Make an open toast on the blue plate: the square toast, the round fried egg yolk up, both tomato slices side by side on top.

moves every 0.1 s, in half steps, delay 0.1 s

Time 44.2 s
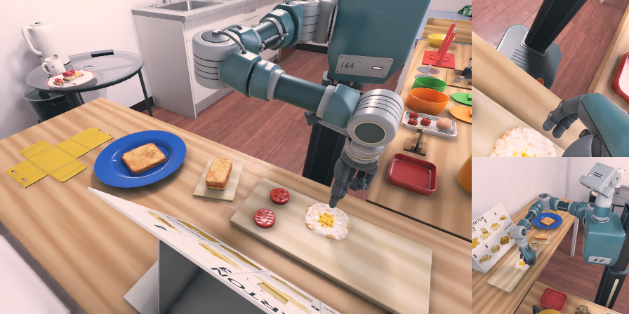C540 R553610346480593470551536578048t515515625i524579625m506578625r490541566l479539559e488543384

R502524501514500489500
R503518499512500490500
R502512501510500494500
hold
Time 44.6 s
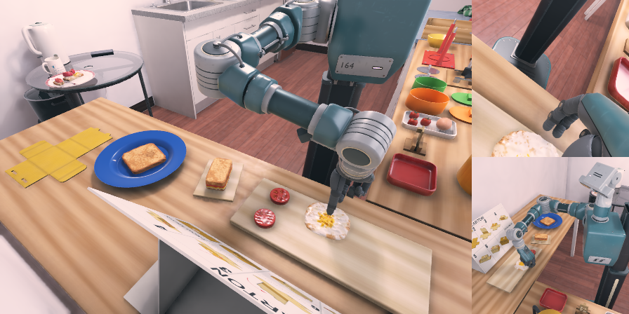C540 R553614346487597480553524581048t515515625i524579625m506578625r490541566l479539559e488548385

hold
hold
R501512503
R502522505
R502524505
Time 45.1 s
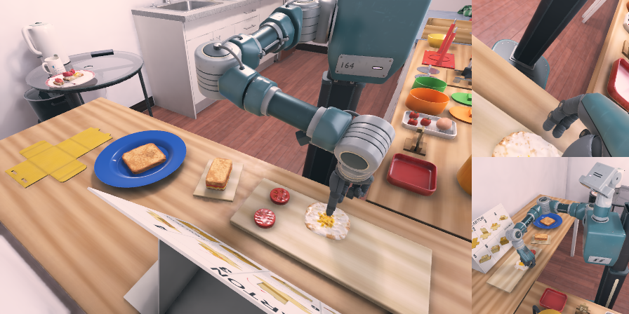C540 R553616347488597481553522582048t515515625i524579625m506578625r490541566l479539559e489549385

R502516501
R502510501
R504504502
R505500507
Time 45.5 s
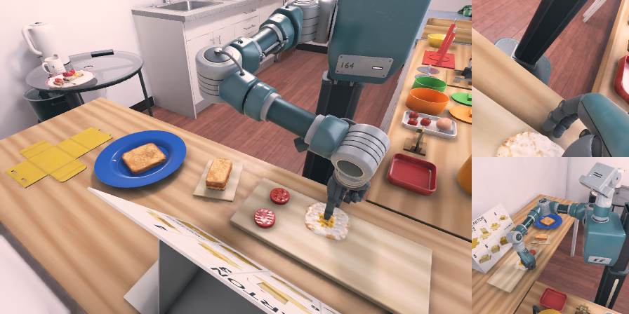C540 R553619347488597481553522582048t515515624i524579625m506578625r490541566l479539559e489551385

R508500511
R512502517499500502500t499501500
R516502521
R517500524497500501500
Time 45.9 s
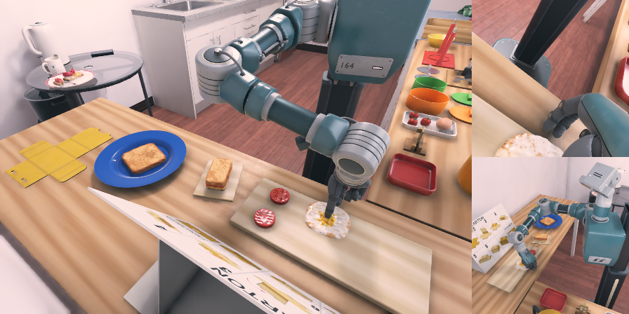C540 R554620349487597481553523581050t515514625i524579625m506578625r490541566l479539559e489551385

R517500524t500502500
R514502521t500502500
R512502517
R508500511499500502500t501502499
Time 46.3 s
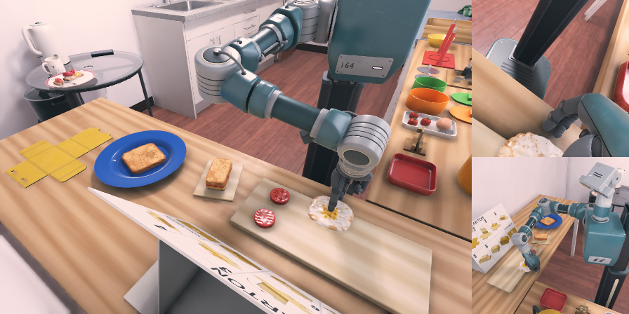C540 R557620354487597480553524581049t514514625i524579625m506578625r490541566l479539559e488551385

R507500508
Rt501503500
hold
hold
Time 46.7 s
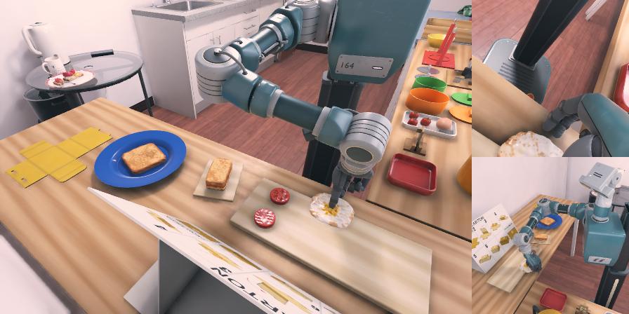C540 R558620355486597479553525581048t515516624i524579625m506578625r490541566l479539559e488551385

R499502497496500503500t500506500i500494500m500495500
R496502494493500505500t500511500i500489500m500489500
R496502494493500505500t500512500i500488500m500488500
R498504495493500505500t500511500i500488500m500488500
R500504496493500505500t500511500i500489500m500490500
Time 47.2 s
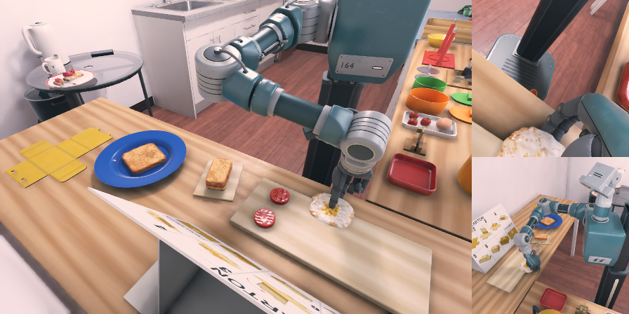C540 R557620354484595475552530580031t515523625i524569625m506569625r490541566l479539559e488550385

R500502496491500504500t500510500i500494500m500495500
R499502497491500504500t500502499i499498499m500499499
R498504499492500507500t500507498i499496499m500496499r500500498l500500499
R500504500492500507500t501508498i499495499m500495499r500500497l501500497
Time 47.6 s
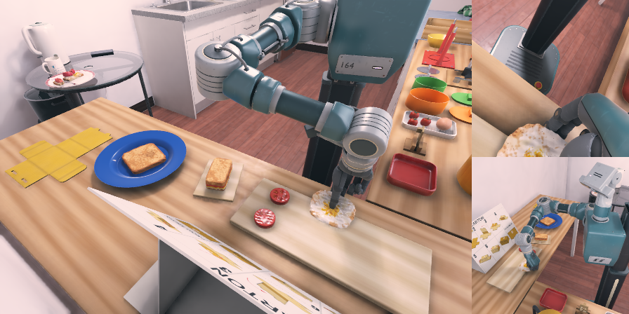C540 R556620353480593469551537578016t515530625i524560625m506561625r490541566l479539559e488549385

R501504498489500508500t501508498
R501504498487500509500r500500497
R500504500484500510500r500500497l500500498
R500504500484500510500l500500498
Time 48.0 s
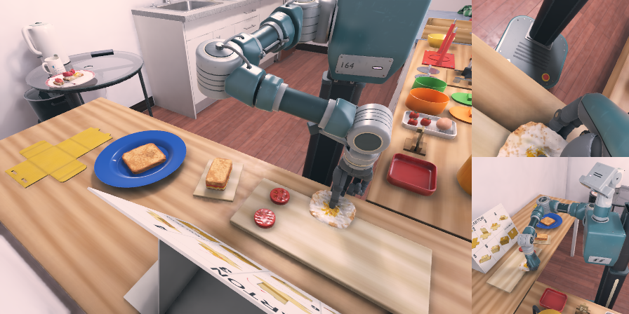C540 R556620352475589462549546574008t515534624i523556625m506557625r490541563l479539557e489548384

R500504500486500511500r500500497l500500498
R502502501486500511500l500501498
R502502501489500508500r499501498e505490494
R502502501494500504500
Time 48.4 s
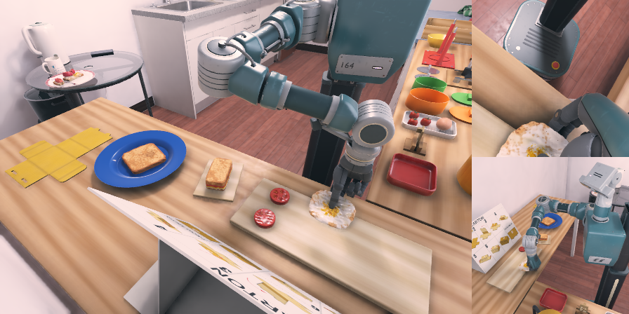C540 R555620351469582452545557569007t515535623i523556625m506557625r491540560l479540554e490547383

Rl500501499
Rr500501499
hold
R502500501
R502498501499500502500t500502500
R504496502r500500501l500500501
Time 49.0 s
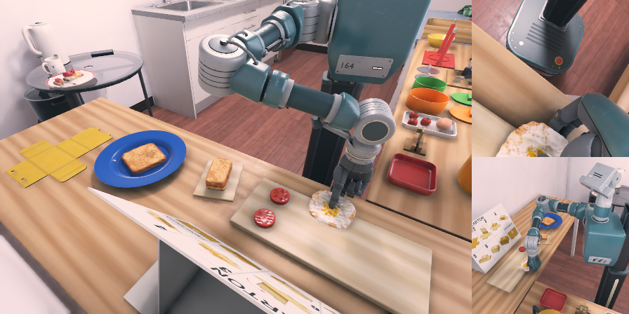C540 R555620351467580450544560567007t515535623i523556625m506557625r490542558l478541553e490546383

R504494502496500503500
R502490501496500504500l501499502
R502488501494500504500r500500501
R504488502494500504500
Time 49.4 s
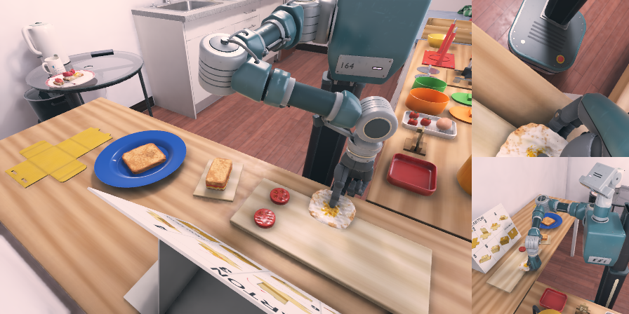C540 R555619351466578448543562566007t515535624i523556625m506557624r490542559l478541554e491545382

R502488501494500504500t500501500r500499501
R503486499496500504500
R501486498496500504500l500500501
R501486498496500503500r500500501
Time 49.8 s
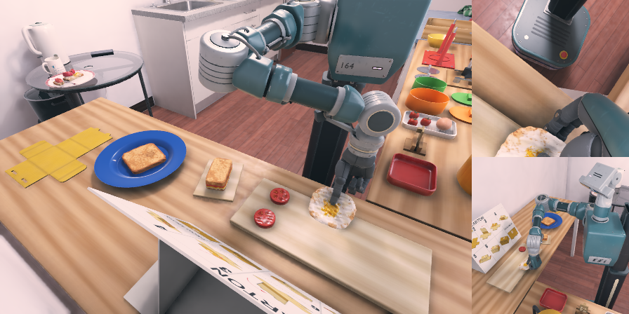C540 R555616351464575445542566563006t515536624i523556625m506557624r490541560l479540555e491543382

R502492501497500501500
hold
R502500501
hold
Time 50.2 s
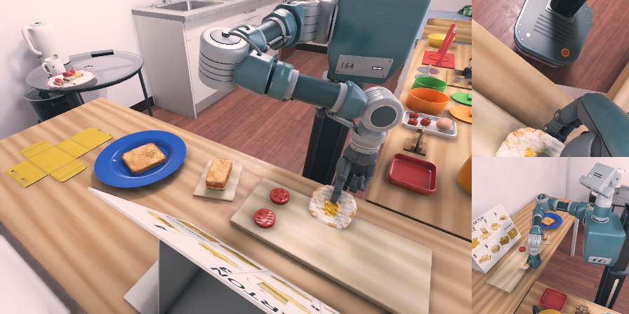C540 R555614350463574444541567562005t515536624i523556625m506556624r490541561l479540555e491542382

R502498501
R501492498
R499484497
R497474492504500497500
R496466489507500495500
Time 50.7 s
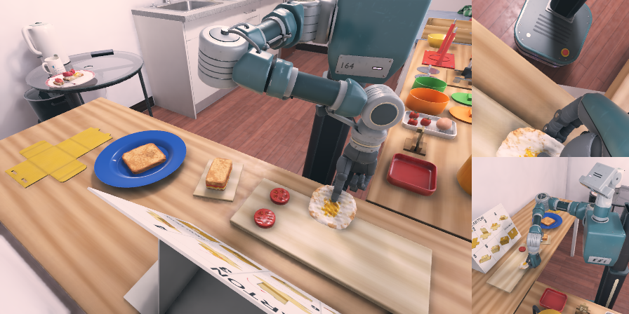C540 R555612350463574444541567562005t515536624i523556625m506556624r490541561l479540556e491541382

R491460487509500496500
R491456487509500496500
R494456486506500496500
R495460488504500496500
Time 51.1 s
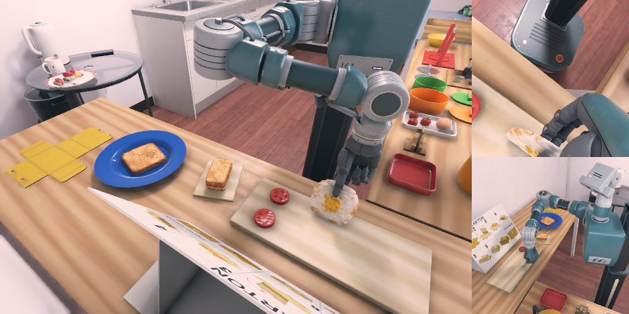C540 R553604347466579449543561566005t515536624i523556625m506556624r490541561l479540556e489538383

R496474494
hold
hold
hold
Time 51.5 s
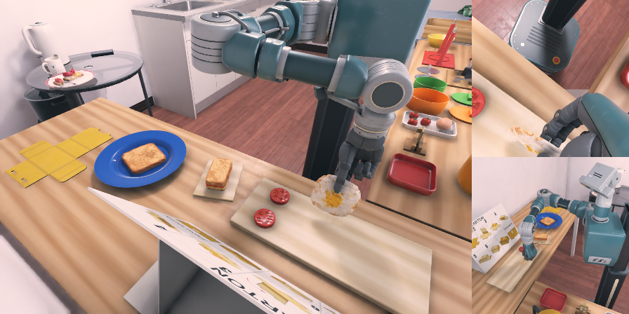C540 R552600346468580450544560567005t515536624i523556625m506556624r490541561l479540556e488535384

hold
hold
hold
hold
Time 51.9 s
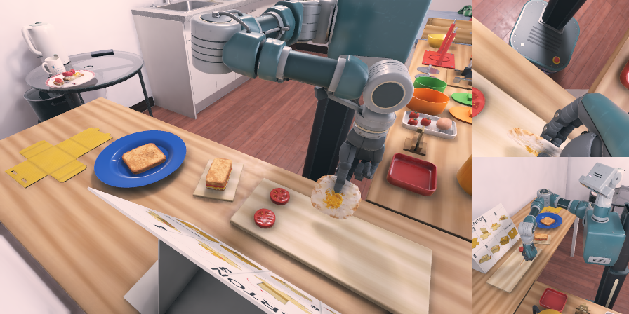C540 R552600346467580450544560567005t515536624i523556625m506556624r490541561l479540556e488535384

hold
hold
hold
hold
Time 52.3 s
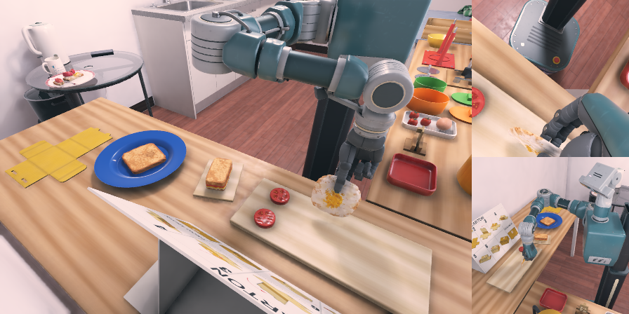C540 R552600346467580450544560567005t515536624i523556625m506556624r490541561l479540556e488535384

hold
hold
hold
hold
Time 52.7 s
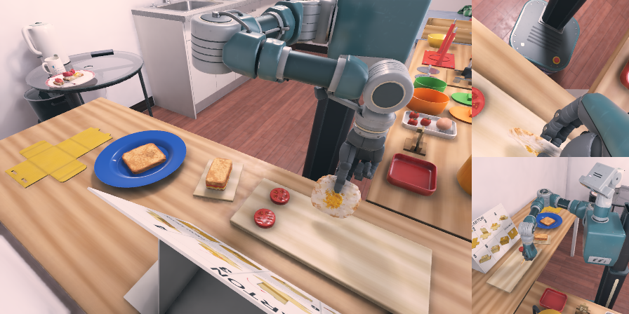C540 R552600346467580450544560567005t515536624i523556625m506556624r490541561l479540556e488535384

hold
R485478504502502501500
R465456507500504500500
R437448518500506500500e452468552
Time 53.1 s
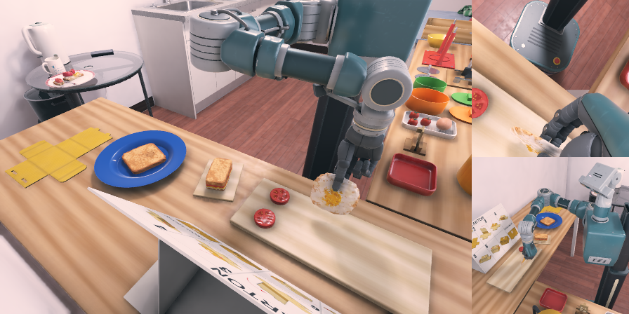C540 R550597346467580451545559567005t515536624i523556625m506556624r490541561l479540556e487535385

R414454529500508500500
R402462534500508500500
R400470535500508500500
R400476535502508501500
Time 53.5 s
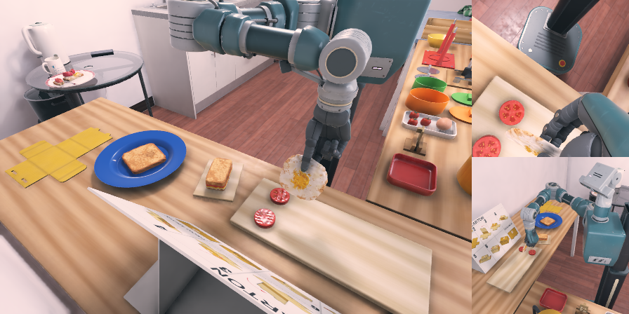C540 R531588352465580452548559564005t515536624i523556625m506556624r490541561l479540556e475530399

R399480537502508501500
R399484537500508500500
R398486538500506500500e464504603
R398488538502506501500e474500597
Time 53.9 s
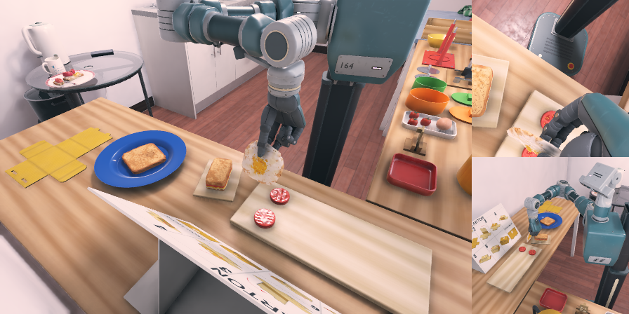C540 R509584359463581454552559562005t515536624i523556625m506556624r490541561l479540556e464530420

R400490539501508503500
R400492539499508502500
R398492538500508500500
R395494539500508500500
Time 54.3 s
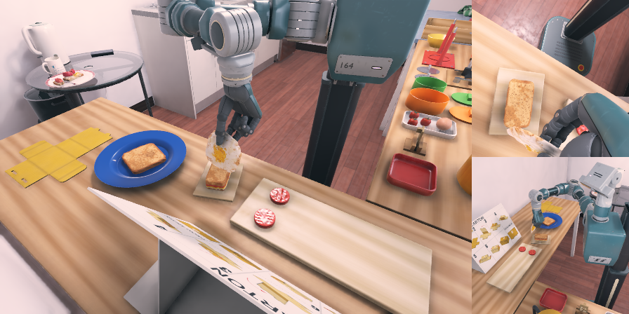C540 R487583367460581457555559559005t515536624i523556625m506556624r490541561l479540556e460532440

R397498540500508500500
R399500541499508502500
R398500538501508503500
R398502538502508501500
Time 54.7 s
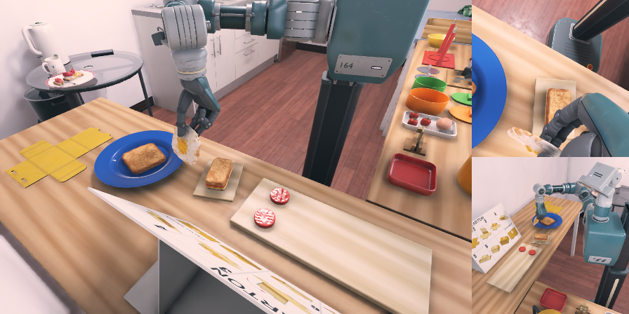C540 R464582376458581459558559556005t515536624i523556625m506556624r490541561l479540556e460535456

R398504538500508500500
R399508541499508502500
R399510541499508502500
R400514539499508502500
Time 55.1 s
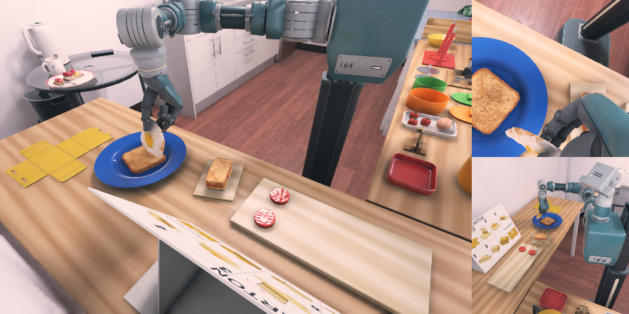C540 R442584384456581462562558553005t515536624i523556625m506556624r490541561l479540556e461537464

R402520538501508503500
R411528536502506501500
R427534530500506500500
R452536521
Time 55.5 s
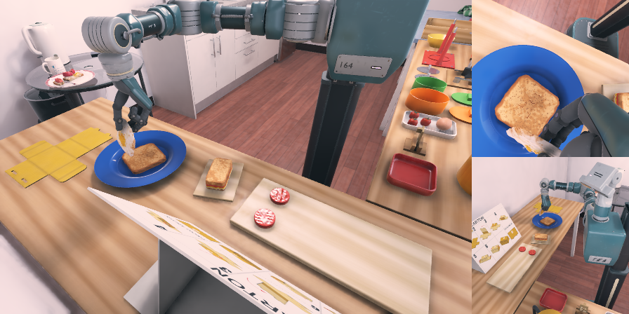C540 R422589392455582464565557550005t515536624i523556625m506556624r490541561l479540556e461538467

R474532512501504503500
R491518504
hold
hold
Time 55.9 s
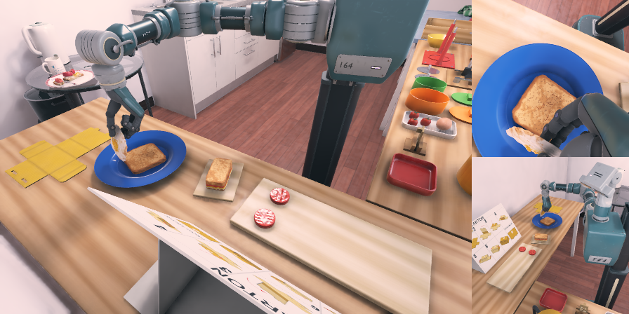C540 R416595394453582466565558549005t515536624i523556625m506556624r490541561l479540556e461538466

hold
hold
hold
R504496502
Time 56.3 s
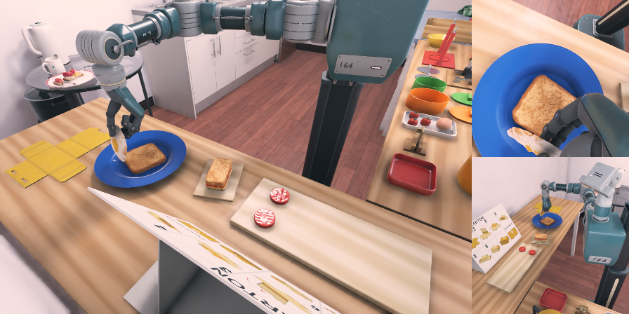C540 R416595394453581466565558549005t515536624i523556625m506556624r490541561l479540556e461538466

hold
hold
hold
hold
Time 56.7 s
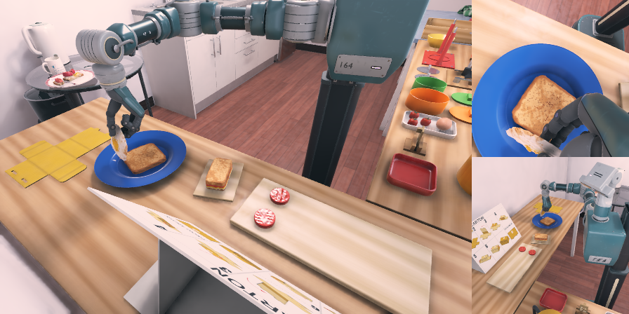C540 R416595394453581466565558549005t515536624i523556625m506556624r490541561l479540556e461538466

hold
hold
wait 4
R507524504
R509548504
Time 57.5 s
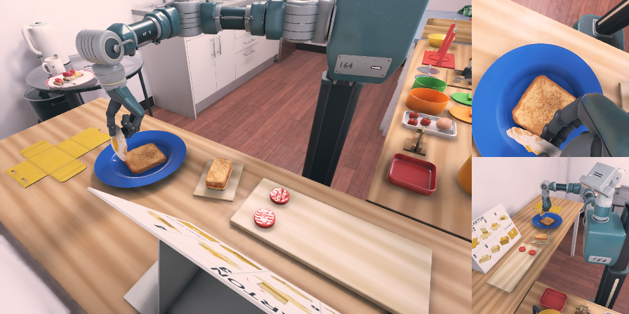C540 R416595394453581466565558549005t515536624i523556625m506556624r490541561l479540556e461538466

R510548507
R512532508
R520520514
R528516521
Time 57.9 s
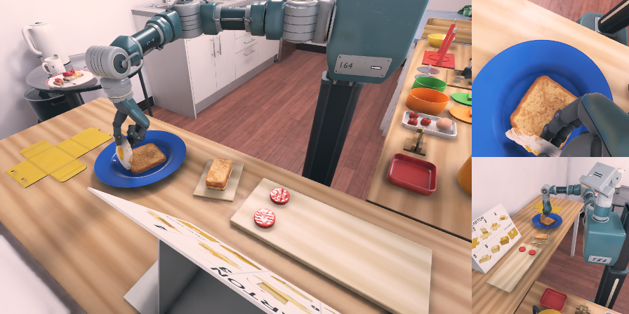C540 R418604395453581466565558549005t515536624i523556625m506556624r490541561l479540556e462539467

R533518523
R535522524
R533526523
R531528522
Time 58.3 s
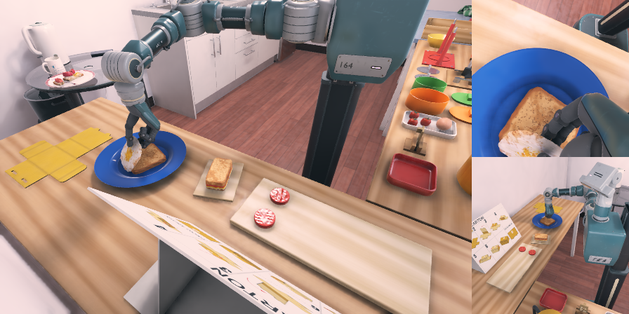C540 R424608400453581466565558549005t515536624i523556625m506556624r490541561l479540556e463539473

R528526521
R525520517
R515510510
hold
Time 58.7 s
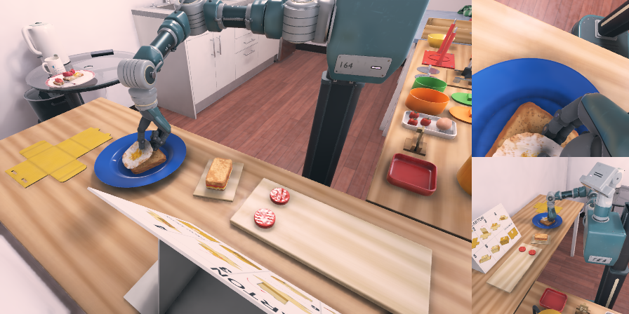C540 R429614403453581465565558549005t515536624i523556625m506556624r490541561l479540556e465539477

R504498502
hold
hold
R504500502t500494500i501506501m500506501r500500501l500500501
R505502503501500498500t500483501i501518502m500518502r500500502l500500502
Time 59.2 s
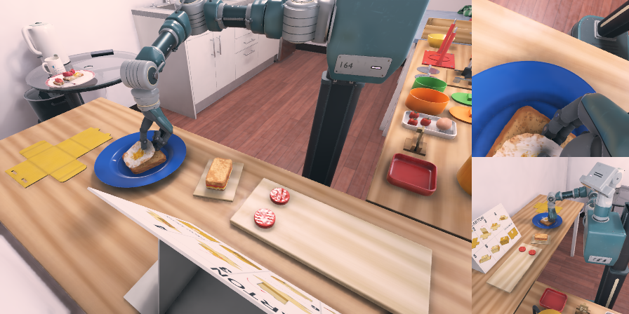C540 R430614404453581465565558549006t515536624i523556625m506556624r490541561l479540556e465539478

R510500507502500496500t500476501i500522501m500520501
R513498509502500496500t500480501i500520500m500521500r500500502l500500502
R518496513502500496500t500488500i500514499m500514499r500500502
R521494515504500496500i500511499m500511499
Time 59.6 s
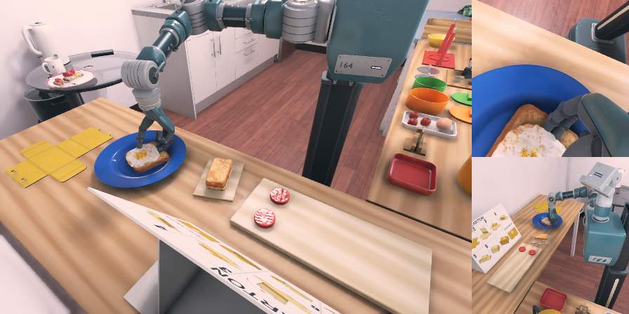C540 R432614405455583466566556550050t515513625i524578626m506578625r490541564l478540558e465538478

R521492515505500494500i500508499m500507499r500500502l500500501
R519488512505500494500m500505500r500499501
R516478513505500494500r500499501l501499501
R514466507504500493500m500499501
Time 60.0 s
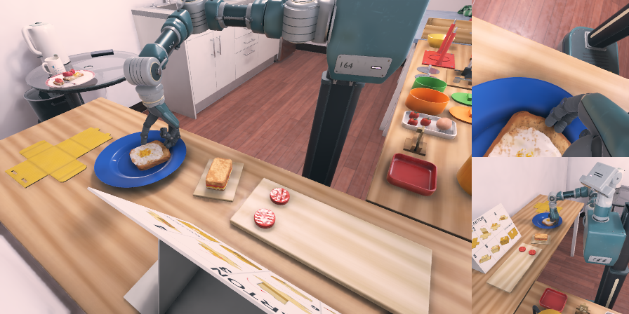C540 R435612408459586469569551552062t515510625i524587625m506587625r490541566l478540559e466538480

R522448496504502491500i500497501m500497501
R536434482507506490500
R558436464507508490500m500498500
R577448454508508488500i500498500
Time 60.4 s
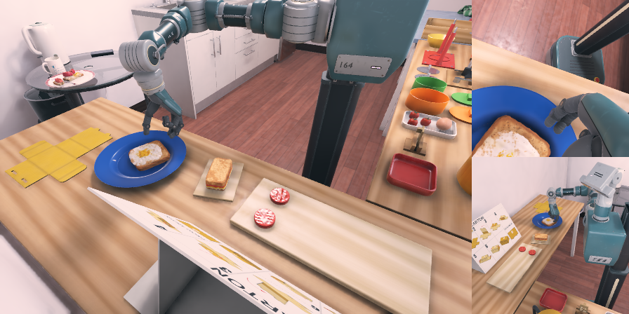C540 R441601407463589474573545551060t515510625i524585626m506585626r490540566l479539559e465538480

R587462447508508488500
R590472445508508488500
R593482444508508488500
R595488445506508487500
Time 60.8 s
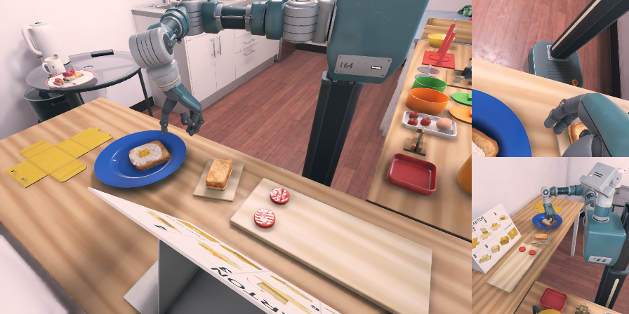C540 R459594395469593481579536549059t515510625i524583625m506584625r490540566l479539559e462538470

R595492445506508487500
R595496445506508487500
R593502444506508487500e492498427
R593506444506510487500e496496427
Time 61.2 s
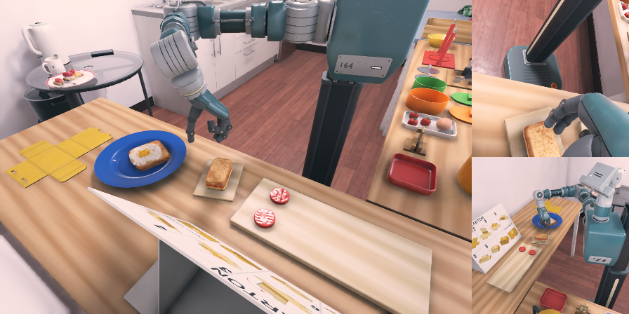C540 R479593384477596488585526546059t515510625i524583625m506584625r490540566l479539559e460540455

R593508444506510487500
R592514445504508487500
R592520445504508487500
R591526447504508487500
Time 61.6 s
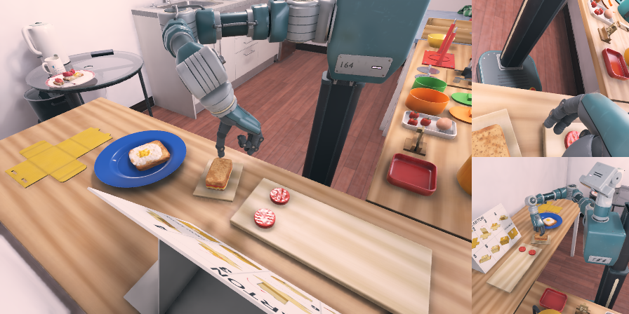C540 R498596372485599494590516541059t515510625i524583625m506584625r490540566l479539559e460540439

R589532448504508487500
R583542450504508487500e519518431
R571550457504508488500e519526445
R555554467503508490500e518528455
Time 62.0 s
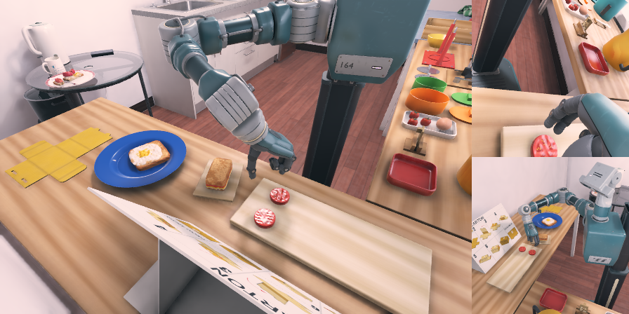C540 R517604361494600499593506536059t515510625i524583625m506584625r490540566l479539559e463544423

R534552481500506491500
R516542490499504493500
R505522498
hold
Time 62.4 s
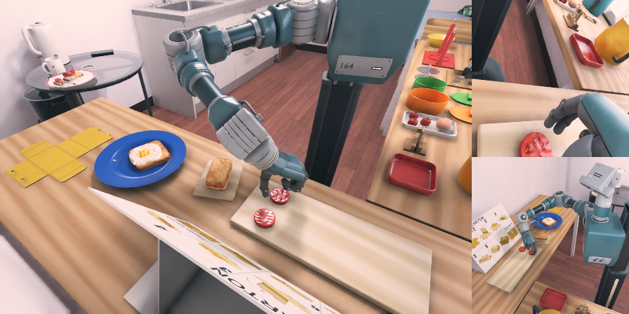C540 R523614357500600500595500532059t515510625i524583625m506584625r490540566l479539559e466549416

hold
hold
R504502502
R504506504
R504510504
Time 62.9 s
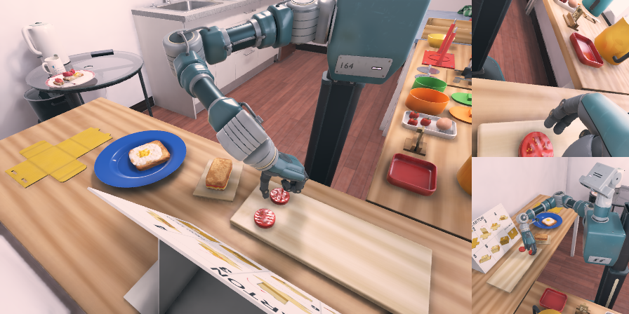C540 R523614357500600500595500532059t515510625i524583625m506584625r490540566l479539559e466550416

R503510504
R504508502
R504508502
R502508501
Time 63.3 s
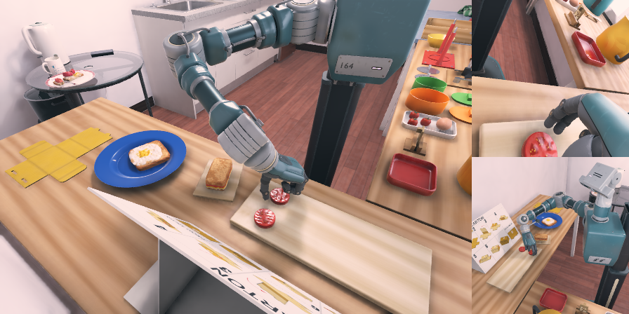C540 R523616358500600500595500532059t515510625i524583625m506584625r490540566l479539559e466551416

R502510501
R502508501
R502508501
R502508501
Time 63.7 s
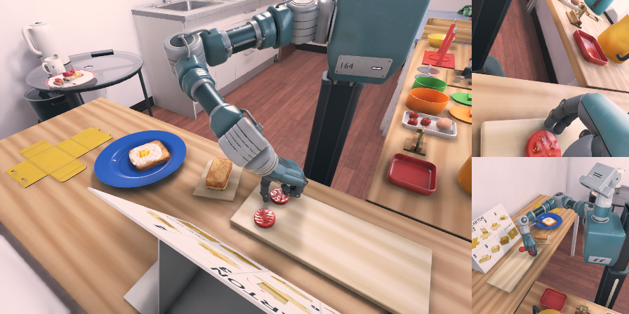C540 R524619358500600500595500532059t515510625i524583625m506584625r490540566l479539559e466552416

R502498501
hold
hold
hold
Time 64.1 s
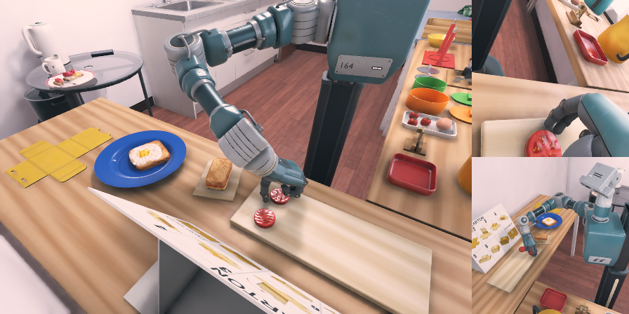C540 R523619358500600500595500532059t515510625i524583625m506584625r490540566l479539559e467552416

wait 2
R504498500t500501500i500498500m500498500
R506498501t500507500i500495500m500495500
Rt500509500m500495500
R504498502t500504500i500495500m500495500
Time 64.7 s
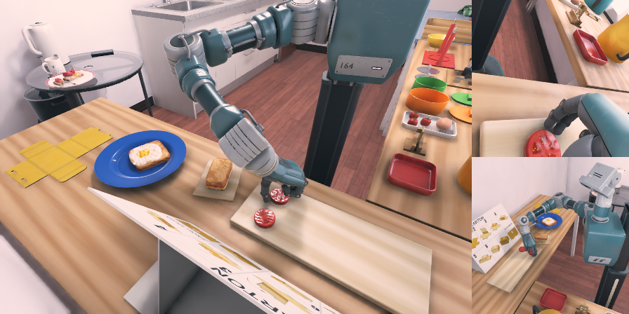C540 R524619358500600500595500532056t515511625i524581625m506582625r490540566l479539559e467552416

R500498504t500504500i500495500m500495500
R497498510t500501500i500499500m500499500
R495498515i500499500m500499500r500500498l500500499
R493500523t500502500i500499500m500499500l500500498
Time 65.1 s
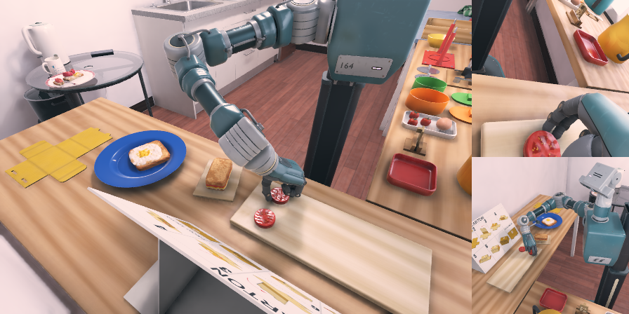C540 R524618358500600500595500532045t515517625i524576626m506576625r490540566l479539559e466552417

R486500533502500501500
R480500544t500503500i500498500
R478500549m500499500r500501499
R479500550i500498500m500498500
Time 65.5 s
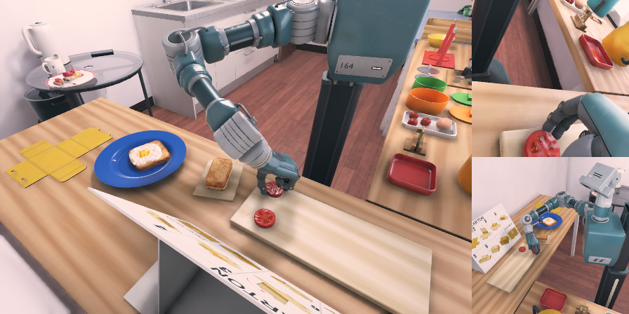C540 R520618365500600500595500532043t515518625i524576626m506576625r490540564l479539558e464551423

R483500543
R487500531t500503500i500498500
R495500515
R500500504
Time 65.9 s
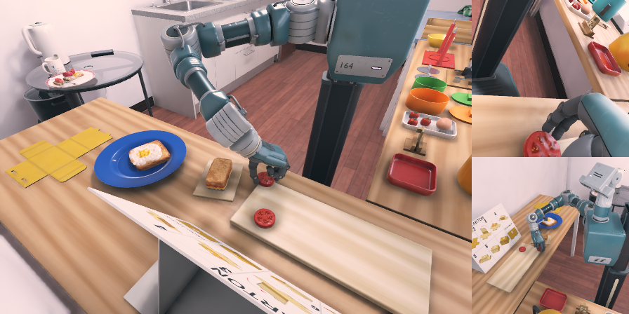C540 R516618374500600500595500532041t515519625i524575626m506575625r490541563l479539558e461550432

Ri500498500m500498500r500500501
Rl500500501
Rt500502499
R502502501t500500499i500501500m500501500
R502504501t500496500i500504500m500505500r500500501l500500501
